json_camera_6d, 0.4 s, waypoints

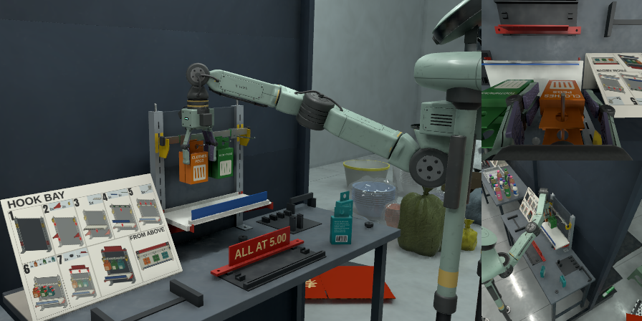R -127 -9 1440, -1 98 19, -73 13 -68, 78. Base. Camera 575, 0 -98 -19
{"arm": {"position": [-0.127, -0.009, 1.440], "rotation": [0.688, 0.146, -0.711, -0.726, 0.129, -0.676], "gripper": 0.078}, "base": [0.000, 0.000, 0.000]}

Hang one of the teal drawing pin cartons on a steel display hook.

{"arm": {"position": [-0.118, -0.008, 1.428], "rotation": [0.687, 0.147, -0.711, -0.726, 0.129, -0.675], "gripper": 0.078}, "base": [0.000, 0.000, 0.000]}
